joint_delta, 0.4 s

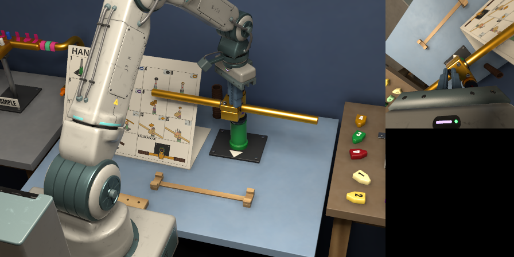R joints 7 37 -12 97 11 47 13, 575 -147 1003, 0 1 -100, 61 80 1, 8. Torso joints 606. Base. Camera -553 -461 1860, 73 28 -63, 31 -95 -6

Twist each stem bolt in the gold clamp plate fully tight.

R475504465500522501614492 B500500500
